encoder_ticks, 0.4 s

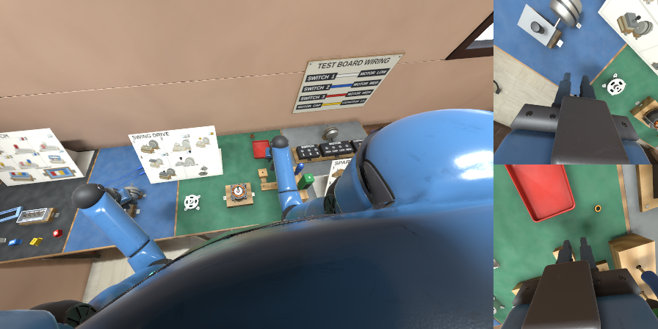R joints 17 2 98 -1 -88 8, 475 -342 936, 19 -8 -98, -43 -90 -1, 19. L joints 21 5 116 2 -109 -8, 461 354 1048, 20 5 -98, 21 -98 0, 22. Torso joints 832. Base. Camera 90 -25 1740, 45 -19 -87, -39 -92 0
2244,2070,3166,2036,1045,2144,19,2286,2102,3366,2068,813,1957,22,832,0,0,2048

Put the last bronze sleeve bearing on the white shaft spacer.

2331,2153,3040,2038,1071,2099,19,2287,2101,3367,2069,813,1956,22,832,0,0,2048
